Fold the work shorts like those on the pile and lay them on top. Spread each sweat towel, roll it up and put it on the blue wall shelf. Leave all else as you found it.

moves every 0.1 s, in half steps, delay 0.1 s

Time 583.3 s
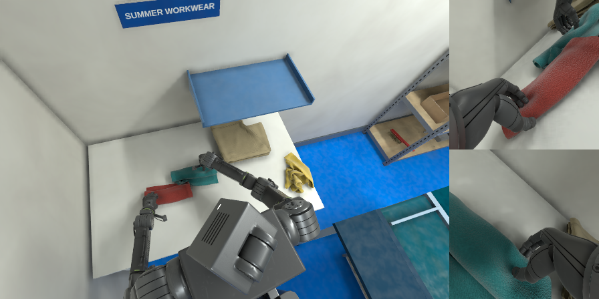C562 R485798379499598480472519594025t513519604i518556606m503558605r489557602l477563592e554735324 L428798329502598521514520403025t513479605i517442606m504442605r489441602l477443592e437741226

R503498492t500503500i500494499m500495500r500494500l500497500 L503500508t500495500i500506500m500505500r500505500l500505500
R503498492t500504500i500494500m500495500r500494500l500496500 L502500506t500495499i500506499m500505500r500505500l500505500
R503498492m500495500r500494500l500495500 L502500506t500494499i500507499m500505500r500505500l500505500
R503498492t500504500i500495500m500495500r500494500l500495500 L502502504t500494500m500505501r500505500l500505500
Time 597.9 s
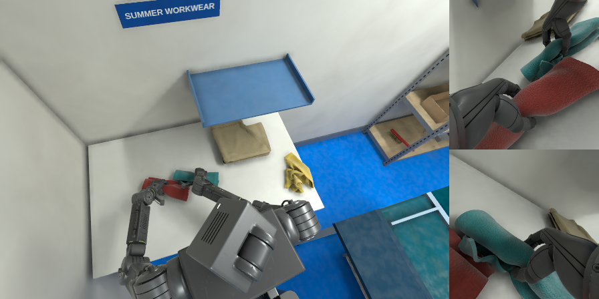C562 R477798362487599506506495600031t513518604i520561606m505561605r492534554l482533548e550744301 L436798345515599503482506402030t513481605i520439605m505438605r492466554l482467548e431739249

R502458500508498499500 L504456498504498500500m500501500
R502456500508498499500 L504456496504496500500
R500456500510496501500 L504456496504492500500
R500456502512496501500 L506456496504492500500i500501501
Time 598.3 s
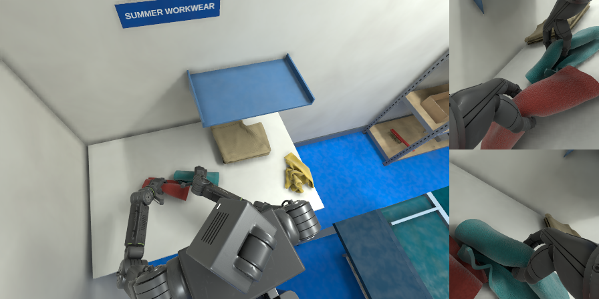C562 R477791362487599510505491599030t513518604i520560605m505561605r492534554l482533549e551745301 L436791345515599505484508402030t513481605i520439605m505439605r492466554l482467549e430738246

R500458504512494501500 L506458494504492500500
R502458504512494499500 L506456494506492500500i500501500
R502458506512494499500 L508456493506490500500t500499500i500502500m500501500
R503458508512494499500 L508458493506490500500
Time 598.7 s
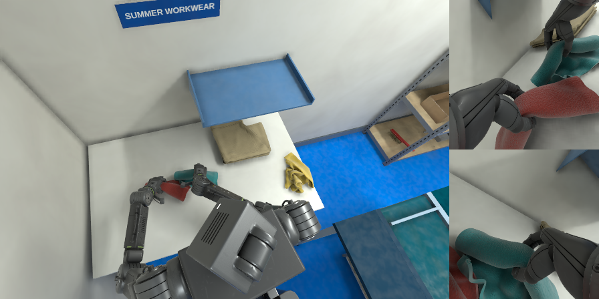C562 R477784363486598516502484599030t513518604i520560605m505561605r492534554l482533549e553745301 L437784344514599509489510401029t513481605i520440605m505439605r492466554l482467549e430739243

R503458508512494501500 L510458493506490500500i500501500
R503462508510494501500e511496515 L508462493t500499500
R503468508508494501500 L508468493504494498500i500501500m500501500
R502476506506496500500 L506476494
